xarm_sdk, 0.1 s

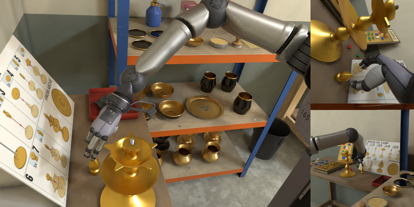R 616 -49 92, 35 7 -93, 36 91 20, 46, tips 12 10 104, 20 69 105, 5 68 105, -9 33 55. Base. Camera 549 392 578, -12 -79 -60, -99 7 10
arm.set_servo_cartesian([616.2, -48.8, 92.2, 167.8, 17.1, 154.6])
arm.set_gripper_position(483)
arm.move_thumb(12.1, 10.1, 104.0)
arm.move_index(19.8, 68.8, 105.2)
arm.move_middle(5.1, 68.2, 104.8)
arm.move_ring(-8.7, 33.3, 55.2)
base.move(0.0, 0.0, 0.0)

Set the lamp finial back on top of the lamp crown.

arm.set_servo_cartesian([622.5, -47.6, 87.7, 173.6, 9.3, 155.9])
arm.set_gripper_position(488)
arm.move_thumb(12.2, 9.8, 104.0)
arm.move_index(19.7, 69.0, 105.2)
arm.move_middle(5.1, 68.7, 104.7)
arm.move_ring(-8.7, 33.3, 55.3)
base.move(0.1, -0.1, 0.0)
